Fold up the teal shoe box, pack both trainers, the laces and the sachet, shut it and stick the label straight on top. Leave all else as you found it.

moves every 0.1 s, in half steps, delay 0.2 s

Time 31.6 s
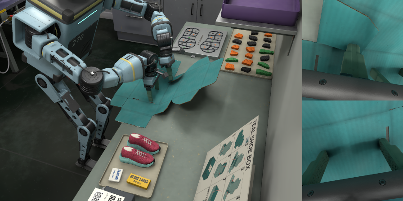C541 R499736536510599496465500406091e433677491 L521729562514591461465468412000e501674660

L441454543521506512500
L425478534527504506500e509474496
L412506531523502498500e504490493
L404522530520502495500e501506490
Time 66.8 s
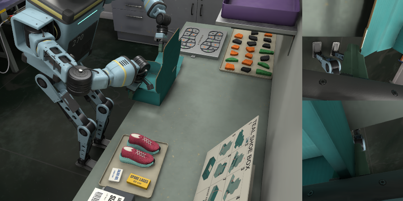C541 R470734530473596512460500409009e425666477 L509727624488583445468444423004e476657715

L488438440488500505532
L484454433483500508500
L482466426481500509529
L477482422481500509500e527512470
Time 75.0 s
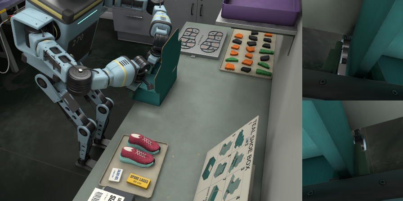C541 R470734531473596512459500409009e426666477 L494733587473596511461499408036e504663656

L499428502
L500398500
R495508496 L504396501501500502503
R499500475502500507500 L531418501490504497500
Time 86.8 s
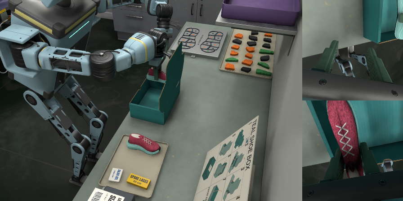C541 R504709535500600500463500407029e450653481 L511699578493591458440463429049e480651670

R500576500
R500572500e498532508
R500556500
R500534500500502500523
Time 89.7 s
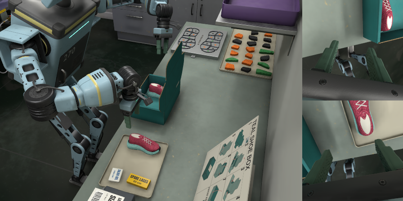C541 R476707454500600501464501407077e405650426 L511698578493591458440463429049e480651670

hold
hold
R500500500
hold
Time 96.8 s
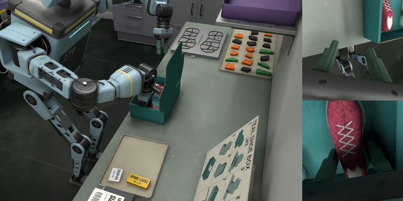C541 R491731502500600500463500407052e435663452 L511699578493591458440463429049e480651670

R500496500
R500474500
R500450500
R500440500
R499436498
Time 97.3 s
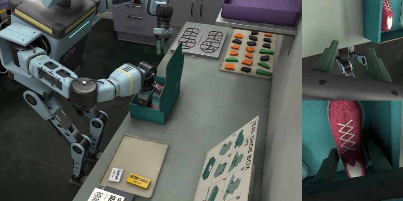C541 R491726502500600500463500407052e435661451 L511699578493591458440463429049e480651670

R494420486e494454484
R488410469
R473440434
R458480400500502500500
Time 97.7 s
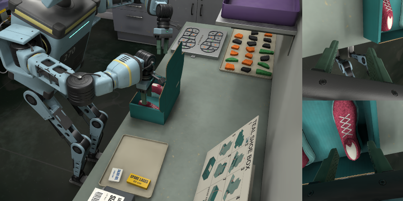C541 R490709499500600500463500407052e433652447 L511699578493591458440463429049e480651670

R454502387500504500500e423496429
R456510385500504500500e420496437
R463512385e423502448
R472512383499504502500e429504458
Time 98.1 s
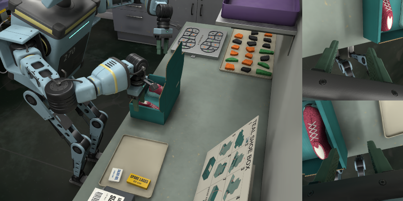C541 R481707475501600500461500408052e417650432 L511699577493591458440463429049e480651670

R482516382e442502471
R491518381500504500500e452504478
R498518379500504500500e463504485
R500520379500504500500e474506490
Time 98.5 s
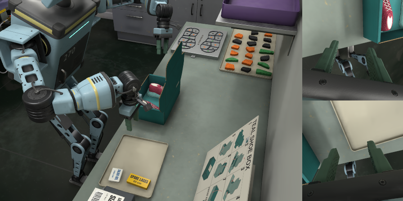C541 R476710449500600501458501409052e403651425 L511698578493591458440463429049e480651670

R506518379e489504495
R506522381498504499500e500506500
R508518379498504499500
R510516388498504499500
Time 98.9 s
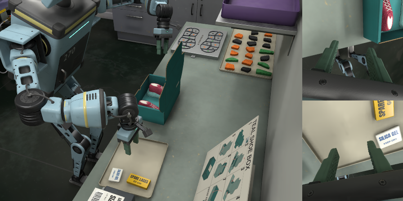C541 R477715422500600501456501410052e400652424 L511699578493591458440463429049e480651670

R505514433
hold
R502498501
hold
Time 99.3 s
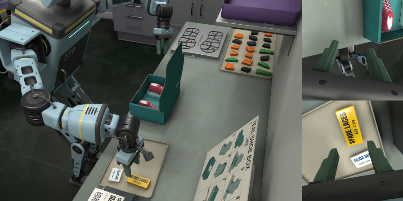C541 R478717406500600501454500411052e403654425 L511699578493591458440463429049e480651670

R502506499500498500500
R509530496500494500500
R514556494500490500500
R509568496500490500500
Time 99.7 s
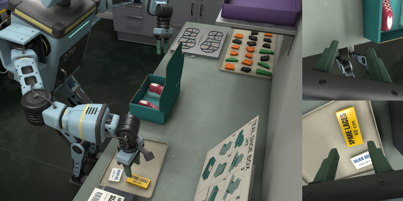C541 R478719406500600500456500410052e405655426 L511699578493591458440463429049e480651670

R502564499
R500550500
R501532498
R502516501
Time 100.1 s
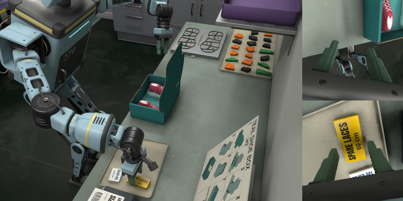C541 R479733405499600500460500408052e408661429 L511699578493591458440463429049e480651670

hold
hold
R500500500500498500482
hold
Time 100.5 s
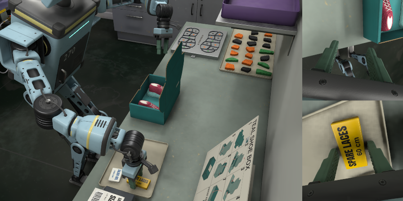C541 R480735406500600500460500408052e409662429 L511699578493591458440463429049e480651670

hold
hold
hold
R500500500500500500493
hold
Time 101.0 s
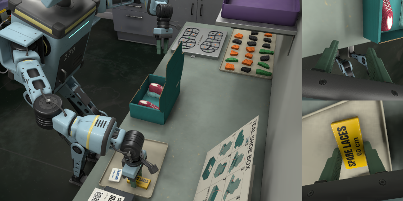C541 R480735405500600500461500408039e409663429 L511699578493591458440463429049e480651670

hold
R498470499e492478491
R499438502
R499412512
R496404528
R495418561
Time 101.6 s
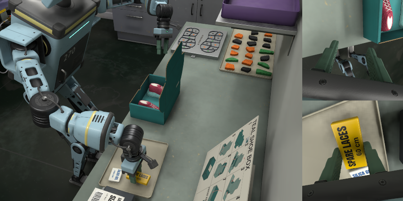C541 R480723407500600500461500408039e406656427 L511699578493591458440463429049e480651670

R493446594e479474488
R491470610e486482492
R491484616502498501500e492492498
R493490617e505498504
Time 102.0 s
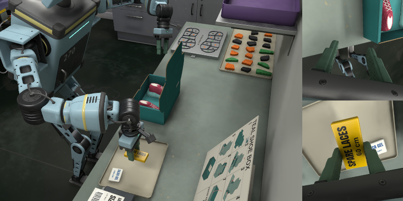C541 R478710425500600500461500408039e401650424 L511699578493591458440463429049e480651670

R495494617e519500508
R499498618501498502500e532502513
R503496618e541502518
R512496616e551500525
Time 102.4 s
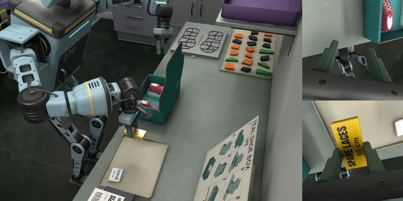C541 R477708450500600500462500407039e404650425 L511699578493591458440463429049e480651670

R519500614500498500500e561502534
R532498611e570502545
R541500608e577504556
R551502604e579504565
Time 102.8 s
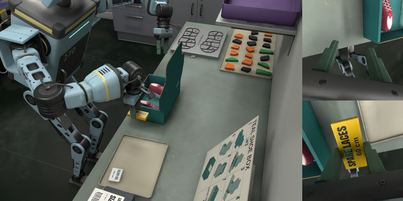C541 R482708476500600500463500407039e418650433 L511698578493591458440463429049e480651670

R558502600e577504572
R564502596e573504580
R568506595e570504589
R569512593e564506596
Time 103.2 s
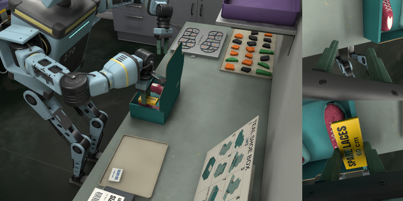C541 R494708498499600500463500407039e435651449 L511699578493591458440463429049e480651670

R565514586e552508594
R539510551e530506561
R514504515
hold
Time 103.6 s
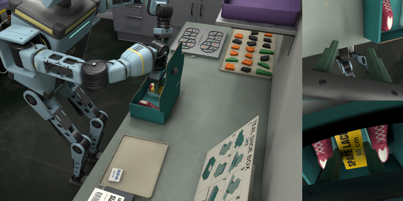C541 R506710516499600500463500407039e446652468 L511699578493591458440463429049e480651670

R499502498
hold
hold
R500516500
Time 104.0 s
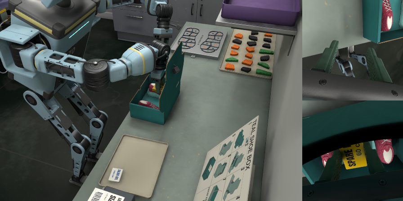C541 R507711515500600500463500407039e446653468 L511699578493591458440463429049e480651670

R501536498
R499556498
R500568500
R500576500
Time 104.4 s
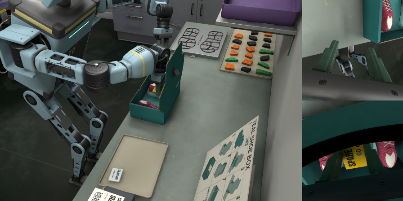C541 R507718515500600500463500407039e446657469 L511699578493591458440463429049e480651670

R500574500e499532510
R500556500
R502532501500502500513
R500516500
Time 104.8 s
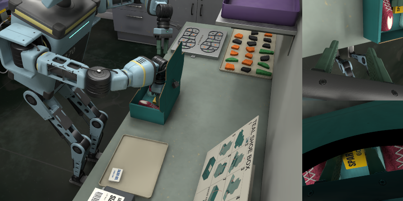C541 R507733515500600500463500407039e445664471 L511699578493591458440463429049e480651670

hold
hold
hold
hold
R500466500
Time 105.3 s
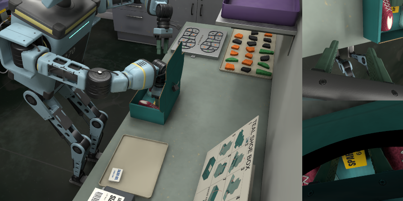C541 R506735515500600500462500407052e445665471 L511699578493591458440463429049e480651670

R500434500
R501422498
R495422496500500500500
R479412486e490450464
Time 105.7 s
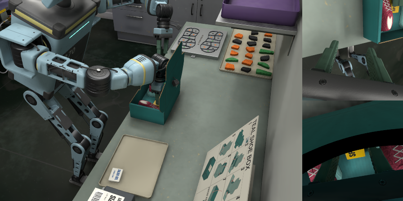C541 R507724515500600500462500407052e445660469 L511699578493591458440463429049e480651670

R458410467500502500500e476448441
R439440432500520500500e454468416
R429476402499538502500e434488399
R429496386501548502500e421498400
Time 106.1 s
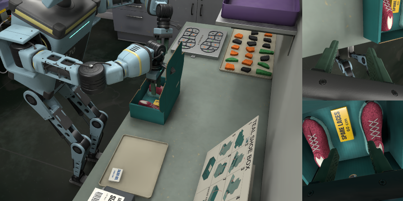C541 R498706508501600500457500410052e440650456 L511698578493591458440463429049e480651670

R433504380501552502500e414502408
R437508380499554502500e410502417
R442512379499554502503e410506430
R450512377499554502500e409504440
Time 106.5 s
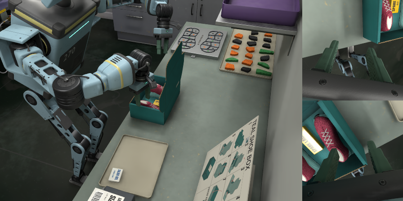C541 R483707482501600500426501433052e421650436 L511699578493591458440463429049e480651670

R454516374499554502500e414502452
R455522374499554502500e414504458
R459522376500552500500e422506469
R459524376500552500500e428506475
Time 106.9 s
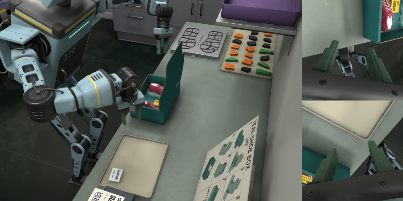C541 R473710454500600500405500468055e402651424 L511699578493591458440463429049e480651670

R462522374500552500500e437502481
R460526374499554502500e446506486
R465520384498550499500e457504491
R477516429498530499500e476502495
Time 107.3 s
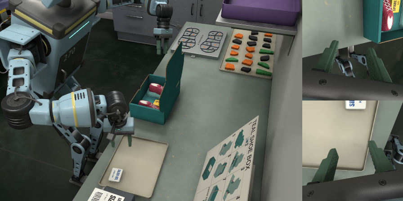C541 R464715426500600501400500509055e388652420 L511698578493591458440463429049e480651670

R494504477
hold
hold
R500500500
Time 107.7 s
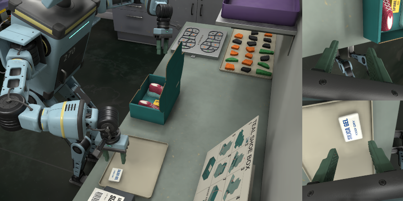C541 R461717417500600500402500522055e384653419 L511699578493591458440463429049e480651670

hold
R497514489
R494536471
R493556467
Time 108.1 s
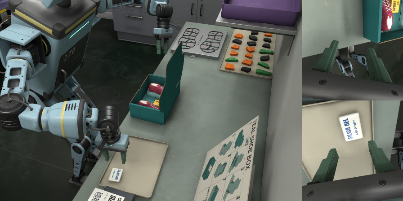C541 R461718416500600500402500522055e384653419 L511699578493591458440463429049e480651670

R497568480500498500500
R499564496
R499548502
R500528500
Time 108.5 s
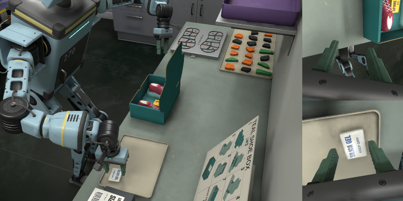C541 R460731411500600500402500521055e386658420 L511699578493591458440463429049e480651670

R500510500
hold
R500500500500500500480
hold
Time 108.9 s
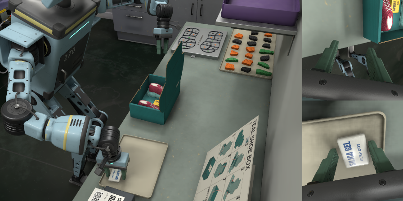C541 R460735411500600500402500521055e386659420 L511699578493591458440463429049e480651670

hold
hold
hold
hold
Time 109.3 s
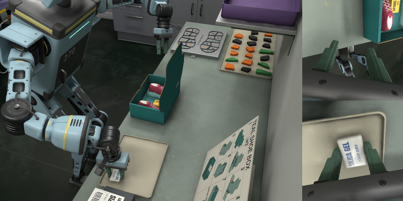C541 R460735411500600500402500521039e386659420 L511699578493591458440463429049e480651670

R500466500500500500495
R501430502
R501404517500498500500e492462493
R503402538500492500500e491460495
R508422565500472500500
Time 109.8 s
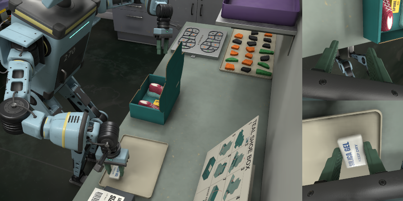C541 R460725412500600500402500521039e384654419 L511699578493591458440463429049e480651670

R512454587501452502500
R513476600501440502500
R514486602500440500500
R513492604500440500500e535498508
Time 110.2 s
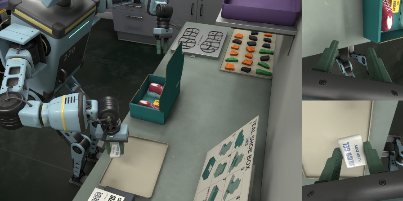C541 R462710428500600500400500494039e386651419 L511699578493591458440463429049e480651670

R513494604502440501500e543496510
R516494603502440501500e550498515
R518496603502440501500e557500519
R522496602500442500500
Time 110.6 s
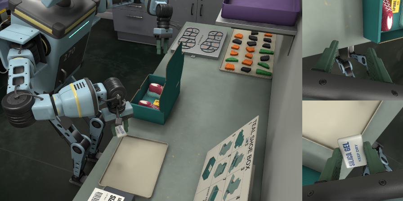C541 R465708451500600500413500450039e396651422 L511699578493591458440463429049e480651670

R524498603500442500500
R527498602502442499500
R530500603502446501500e573500542
R539502607500466500500e584498556
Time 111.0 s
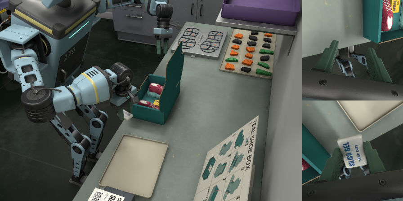C541 R470708474500600500444500417039e411651429 L511699578493591458440463429049e480651670

R549502612500488500500e590502570
R552504613e587506580
R557504612e581506586
R560510609e574508595
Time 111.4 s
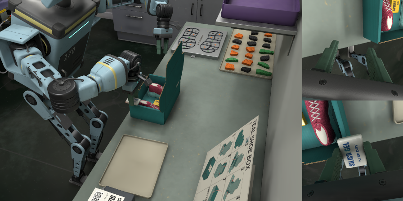C541 R480708498499600500463500407039e430652444 L511699578493591458440463429049e480651670

R558516600e562510593
R536510561
R511504518
hold
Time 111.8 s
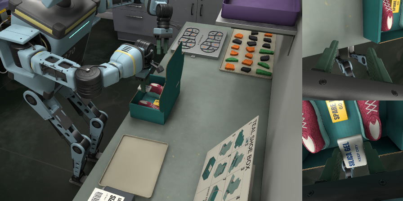C541 R492710521499600500463500407039e443653462 L511699578493591458440463429049e480651670

hold
hold
hold
R500518500
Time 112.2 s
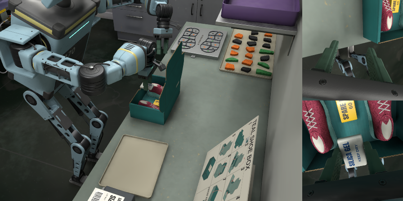C541 R492711521500600500463500407039e443653462 L511699577493591458440463429049e480651670

R501536498
R501556498
R500570500
R500576500
